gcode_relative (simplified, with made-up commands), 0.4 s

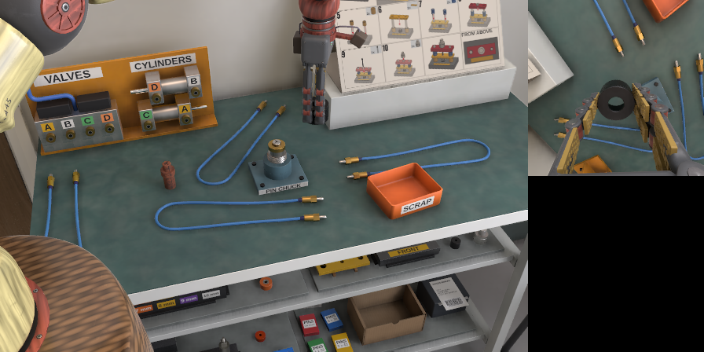R 453 -683 986, 1 -1 -100, -77 64 -1, 52. Camera -434 -155 1651, 70 -32 -64, -44 -90 -3

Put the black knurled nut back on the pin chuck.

G91 G1 X-15.5 Y72.9 Z6.7 A0.0 B0.2 C37.5 S43.2
